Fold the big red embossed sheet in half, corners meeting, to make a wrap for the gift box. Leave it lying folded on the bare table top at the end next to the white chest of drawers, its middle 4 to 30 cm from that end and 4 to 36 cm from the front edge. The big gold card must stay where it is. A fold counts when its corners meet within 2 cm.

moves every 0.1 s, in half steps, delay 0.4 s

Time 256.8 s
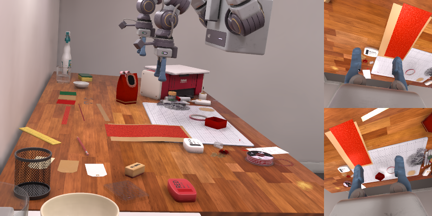C513 R484543662500600500482500598072e509456707 L504553580500600500482500598072e537448599

hold
B499503500
B498510500
B496520500
B494530501
B492540501
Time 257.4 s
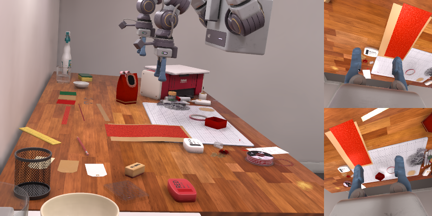C513 R484543662500600500482500598072e509456707 L504553580500600500482500598072e537448599

B490548501
B489556501
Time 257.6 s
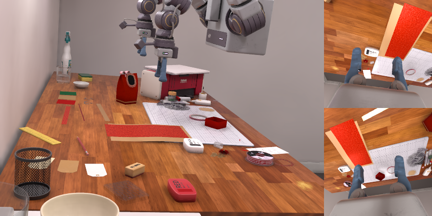C513 R485543659500600500482500598072e510456704 L506553577500600500482500598072e539448595

B488562501
B487566501
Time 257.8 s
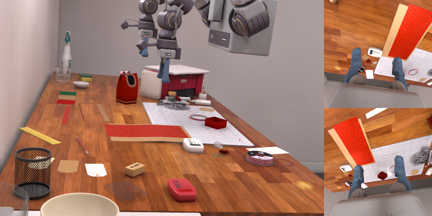C513 R488543651500600500482500598072e513456697 L509553570500600500482500598072e541448588

B486569501
B485571501
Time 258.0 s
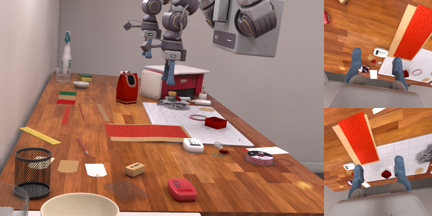C513 R492543641500600500482500598072e517456686 L513553559500600500482500598072e546448578

B485572501
B486570501
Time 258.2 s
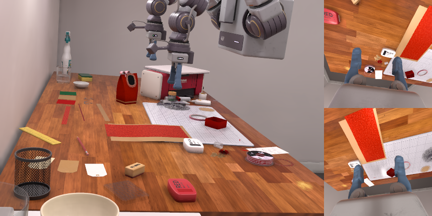C513 R497543628500600500482500598072e522456673 L518553546500600500482500598072e551448565

B487566502
B487562502
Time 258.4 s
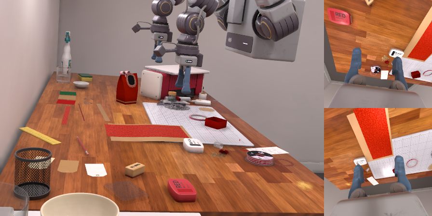C513 R503543614500600500482500598072e528456660 L524553532500600500482500598072e557448551

B488556501
B490549500
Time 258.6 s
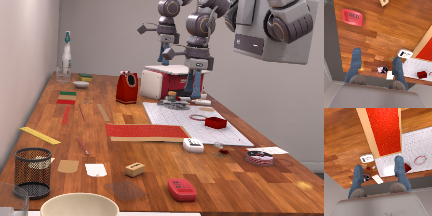C513 R509543600500600500481500598072e533456646 L530553518500600500481500598072e562448537

B492541500
B494532501
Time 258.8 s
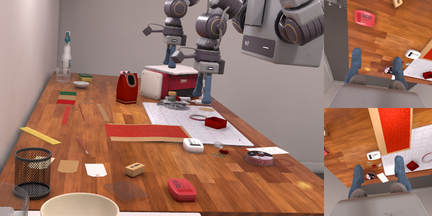C513 R514543587500600500481500598072e538456633 L535553506500600500481500598072e568448525

B496522501
B498511500
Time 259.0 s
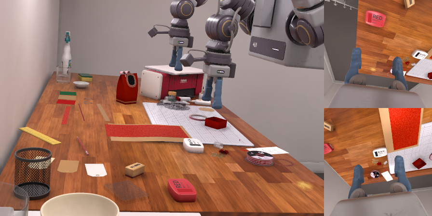C513 R518543577500600500481500598072e542456623 L539553496500600500481500598072e572448515

hold
hold
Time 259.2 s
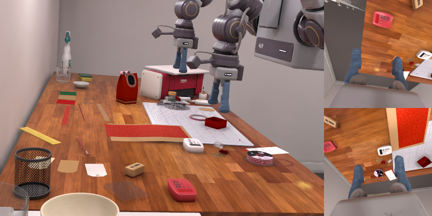C513 R521543570500600500481500598072e545456616 L542553489500600500481500598072e574448508

hold
hold
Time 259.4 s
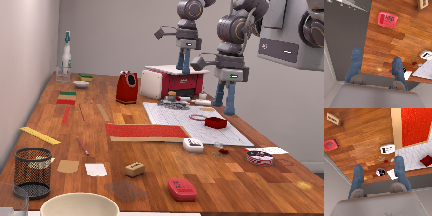C513 R522543567500600500481500598072e546456614 L543553486500600500481500598072e576448505

hold
R500504500 L500504500
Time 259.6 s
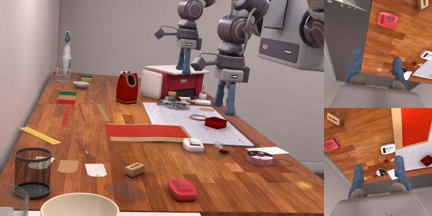C513 R521543568500600500481500598072e546456614 L543553487500600500481500598072e575448505

R500518500e500518500 L500518500e500518500
R500536500e500536500 L500536500e500536500
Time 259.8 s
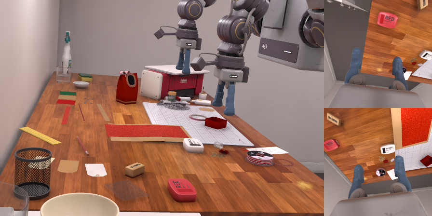C513 R521543568500600500481500598072e546456614 L543553487500600500481500598072e575448506

R500554500e500554500 L500554500e498554500
R500568500e496562498 L500568500e494564498
R500570500e496564498 L500570500e494564496
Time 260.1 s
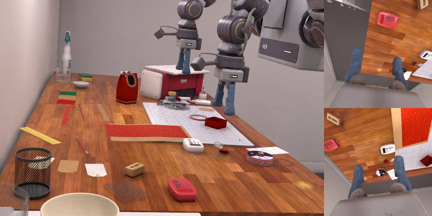C513 R521543568500600500481500598072e546456614 L543553487500600500481500598072e575448505

R500564500e498560498 L500564500e496562498
R500560500e500558500 L500560500e500558498
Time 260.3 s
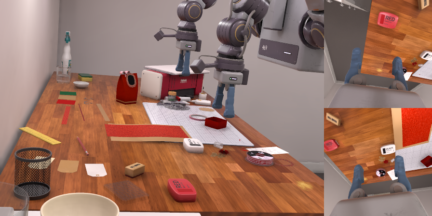C513 R521547568500600500481500598072e546460614 L543556487500600500481500598072e575452505

R500556500e500556500 L500556500e502556500
R500554500e502556502 L500554500e502556500
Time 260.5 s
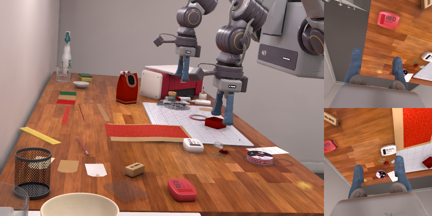C513 R521552568500600500481500598072e545465613 L543561486500600500481500598072e575457505

R500544500e504552504 L500544500e508550504
R500528500e506536504 L500528500e508534504
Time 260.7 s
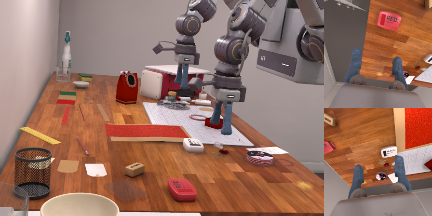C513 R521557568500600500481500598072e545470613 L543566487500600500481500598072e574462505

L500514500
hold
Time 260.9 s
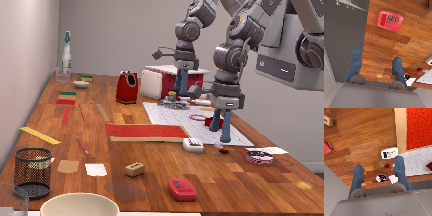C513 R521562568500600500481500598072e545474613 L543571487500600500481500598072e574466505

L500502500
hold
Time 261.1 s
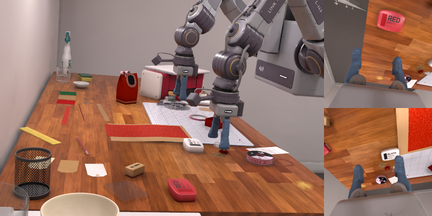C513 R522565568500600500481500598072e546478614 L543575487500600500481500598072e575470505

hold
R492504520500484498500 L494504538506500502460
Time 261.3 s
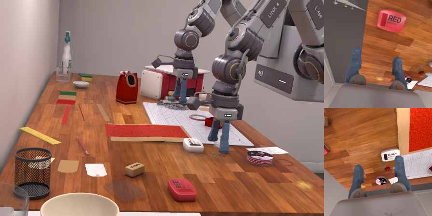C513 R522566568500600500481500598072e546478614 L543575487500600500481500598072e576470505

R484506538498468496500 L487506574512500506460
R475508556496454496500 L481508606518500508460
R473510564496450496500 L477510620520500508500
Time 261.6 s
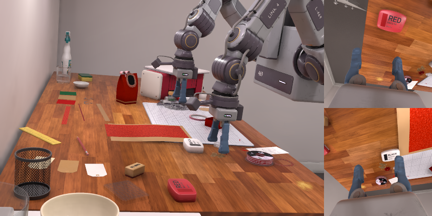C513 R521566568500600500481500598072e546478614 L543576487500600500481500598072e576471505

R471510564496448496500 L477510622522500508460
R471510564496448494500 L479510622522500508460
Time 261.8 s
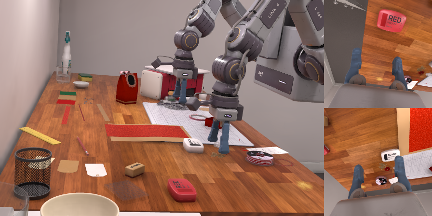C513 R521566569500600500478500597072e546478615 L543576489500600501481499598072e576470506

R471510566498448494500 L479508624522500508460
R471510566498448494500 L479508622522500508460
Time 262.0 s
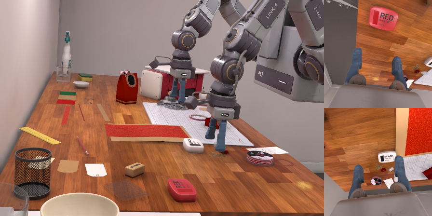C513 R519567574502600499465502594072e545478618 L541576497497600506481494598061e575470507

R471510566498448494500 L479508624522500508500
R471510564496448496500 L479508622522500510500
